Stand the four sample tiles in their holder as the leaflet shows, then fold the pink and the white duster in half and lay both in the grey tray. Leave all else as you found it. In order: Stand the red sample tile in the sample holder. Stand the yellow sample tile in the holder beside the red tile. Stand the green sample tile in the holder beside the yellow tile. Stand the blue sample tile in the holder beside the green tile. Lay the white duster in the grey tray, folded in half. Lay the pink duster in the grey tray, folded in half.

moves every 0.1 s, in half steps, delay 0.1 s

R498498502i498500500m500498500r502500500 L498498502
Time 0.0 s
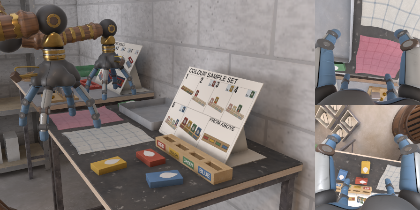C515 R426576488500600500510500599195t500390679i609500679m500609679r391500679e328513454 L443588642500600500489500401195t500610679i610500679m500390679r390500679e352523591

Ri493500502m500493502r507500502
Ri486500504m500486504r514500504
Ri486500504m500486504r514500504
Ri486500503m500486503r514500503
Ri486500503m500486503r514500503
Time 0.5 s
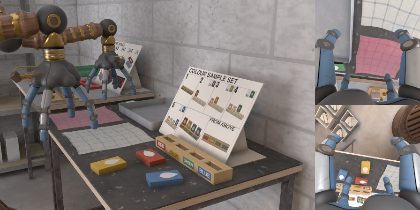C515 R426576488500600500510500599187t500390679i597500682m500597682r403500682e328513454 L443588642500600500489500401195t500610679i610500679m500390679r390500679e352523591

Ri486500502m500486502r514500502
Ri486500502m500486502r514500502
Ri486500501m500486501r514500501
Ri486500500m500486500r514500500
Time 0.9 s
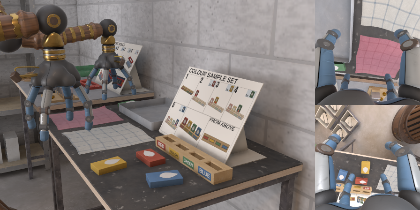C515 R426576488500600500510500599170t500390679i580500685m500580685r420500685e328513454 L443588642500600500489500401195t500610679i610500679m500390679r390500679e352523591

Ri489500500m500486500r511500500
Ri492500499m500486499r508500499
Ri494500499m500486499r506500499
Ri495500499m500486498r505500499
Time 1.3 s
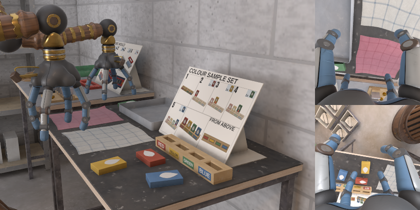C515 R426576488500600500510500599153t500390679i566500685m500563685r434500685e328513454 L443588642500600500489500401195t500610679i610500679m500390679r390500679e352523591

Ri495500499m500487498r505500499
Ri496500498m500487497r504500498
R496496504i496500498m500487497r504500498
R496494504i496500498m500487496r504500498
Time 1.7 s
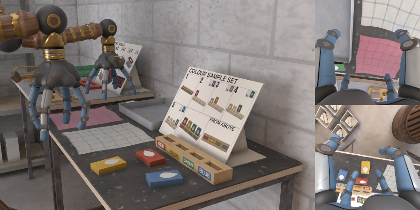C515 R426576488500600500510500599136t500390679i559500684m500546683r441500684e328513454 L443588642500600500489500401195t500610679i610500679m500390679r390500679e352523591

Ri496500498m500487496r504500498
Ri496500498m500487495r504500498
Ri496500498m500488495r504500498 L498500502
Ri496500498m500488494r504500498 B501499501
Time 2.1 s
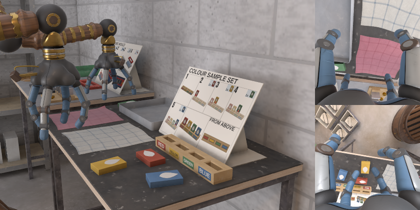C515 R426575488500600500510500599120t500390679i554500681m500530678r446500681e328512454 L443588642500600500489500401195t500610679i610500679m500390679r390500679e352523591

Rm500488494 B505493510
Rm500489493 B512483525
Rm500489493 B520473541
Rm500489493 B527464554
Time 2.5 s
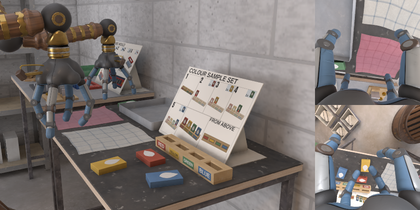C515 R431575490500600500507500600105t500390679i550500679m500515670r450500679e335513453 L443588645500600500493500400195t500610679i610500679m500390679r390500679e354523591

Rm500490492 B532458563
Rm500490492 B534456567
Rm500490492 B534457566
R492494506m500491491 B531460562
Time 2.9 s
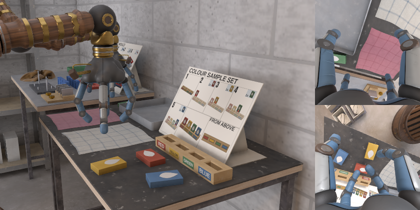C515 R462576502500600500489500599092t500390679i550500679m500502661r450500679e373512448 L445588656500600500511501401195t500610679i610500679m500390679r390500679e367523588

Rm500491491 B526466553
Rm500492491 B519474540
Rm500492491 B512485524
Rm500493490
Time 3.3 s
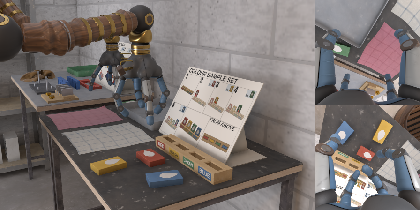C515 R486576518499600500473500596081t500390679i550500679m500491650r450500679e406512450 L444588668500600500527500404195t500610679i610500679m500390679r390500679e378523587

Rm500493490
Rm500493490
Rm500494490
Rm500494490
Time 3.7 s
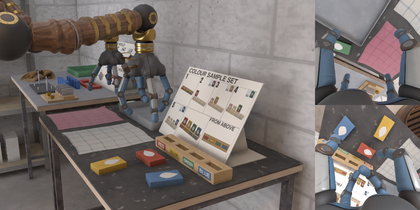C515 R486575520500600500471500596072t500390679i550500679m500482638r450500679e409513451 L443588669500600500529500404195t500610679i610500679m500390679r390500679e379523587

Rm500495490
Rm500495489
Rm500496491
Rm500498493
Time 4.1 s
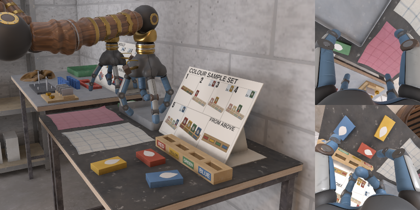C515 R488576520500600500471500596065t500390679i550500679m500475625r450500679e409513451 L444588669500600500529500404195t500610679i610500679m500390679r390500679e379523587

Rm500500495
Rm500500496 Lt500514493i499500500m500501500r501500500
Rm500501496 Lt500517490i486500504m500514504r514500504
Rm500501496 Lt500517490
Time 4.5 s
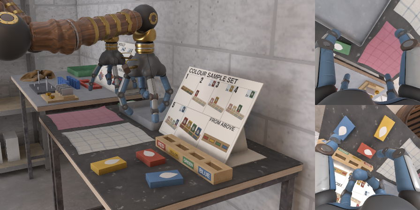C515 R487575520500600500471500596064t500390679i550500679m500474617r450500679e409513451 L443588669500600500529500404195t500613677i609500679m500391679r390500679e379523587

Lt500516489i487500504m500514504r514500504
Rm500500499 Lt500513491i491500502m500514503r509500502
Lt500508494i493500501m500514503r507500501
Lm500514502r505500500
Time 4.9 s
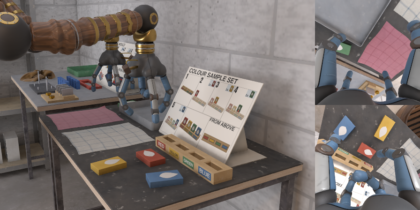C515 R487575520500600500471500596065t500390679i550500679m500474613r450500679e409513451 L443588669500600500529500404195t500636663i594500683m500408684r407500683e379523587

Li496500500m500514501r504500500
Li496500500m500514501r504500500
Li496500500m500514501r504500500
Li496500500m500514500r504500500
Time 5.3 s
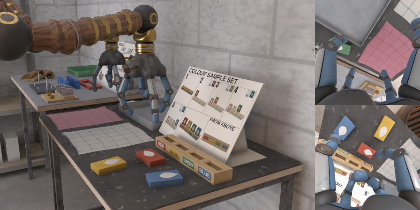C515 R487575520500600500471500596064t500390679i550500679m500474613r450500679e409513451 L443588669500600500529500404194t500639661i588500684m500426686r413500684e379523587

Li496500499m500514499r504500499
Li496500500m500514499r504500500
Li496500499m500514498r504500499
Li496500499m500514498r504500499
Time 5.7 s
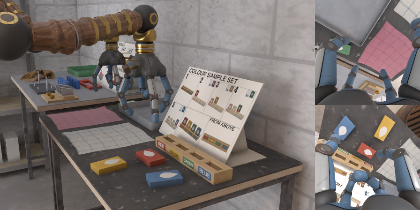C515 R487575520500600500471500596064t500390679i550500679m500474613r450500679e409513451 L443588669500600500529500404176t500639661i583500683m500443685r418500683e379523587

L496498502i496500499m500513497r504500499
Li496500499m500513497r504500499
Li496500499m500513496r504500499
Li496500499m500513496r504500499
